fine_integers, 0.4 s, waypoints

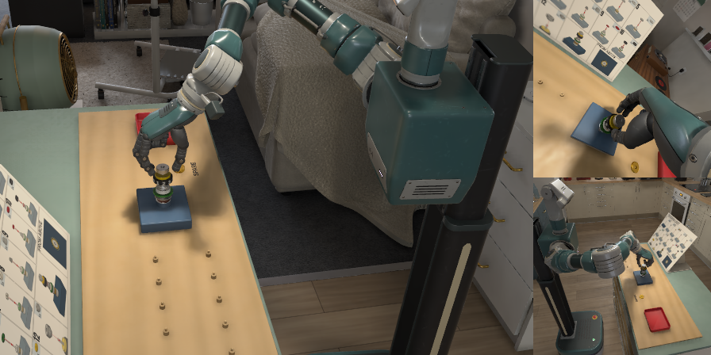R 510 -55 127, -1 1 -100, 100 8 -1, 32, tips 15 23 124, 24 70 126, 6 71 125, -10 41 65, -21 39 60. Base. Camera 504 1054 894, -14 -80 -58, -99 13 7
51026,-5473,12701,-21253,-23001,36,3212,1503,2327,12443,2351,7023,12577,645,7056,12540,-981,4063,6502,-2134,3905,5954,0,0,0

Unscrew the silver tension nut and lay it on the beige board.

51159,-5349,12691,-29473,-10720,90,3257,1517,2352,12445,2348,7017,12578,596,7040,12535,-984,4070,6551,-2098,3914,5878,5,-12,-1
